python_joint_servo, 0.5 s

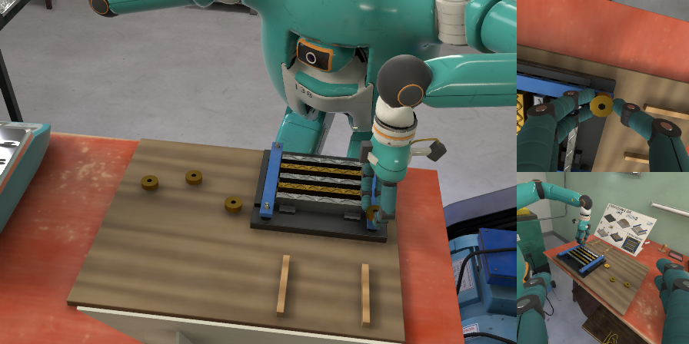R joints 21 67 95 143 -45 85 -88, 247 -266 318, 63 71 -32, 78 -58 23, 126, tips 0 -75 146, 12 74 147, -12 74 147. L joints 116 73 -75 110 -80 89 88, 492 192 66, 0 -1 -100, 91 42 -1, 20, tips 0 19 145, 12 -18 146, -12 -18 146. Torso joints 344. Base. Camera 1238 272 725, -73 -27 -63, -38 93 3
right.servo_j([0.370, 1.172, 1.664, 2.494, -0.778, 1.492, -1.528])
right.gripper.move(0.126)
right.move_thumb(0.000, -0.075, 0.146)
right.move_index(0.012, 0.074, 0.147)
right.move_middle(-0.012, 0.074, 0.147)
left.servo_j([2.026, 1.283, -1.304, 1.928, -1.391, 1.555, 1.539])
left.gripper.move(0.020)
left.move_thumb(0.000, 0.019, 0.145)
left.move_index(0.012, -0.018, 0.146)
left.move_middle(-0.012, -0.018, 0.146)
torso.move(0.344)
base.move(0.000, 0.000, 0.000)

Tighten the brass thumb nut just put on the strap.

right.servo_j([0.369, 1.153, 1.655, 2.504, -0.781, 1.496, -1.536])
left.servo_j([1.960, 1.256, -1.234, 1.925, -1.424, 1.592, 0.446])
left.gripper.move(0.005)
left.move_thumb(0.000, 0.009, 0.142)
left.move_index(0.012, -0.012, 0.145)
left.move_middle(-0.012, -0.011, 0.144)
torso.move(0.348)
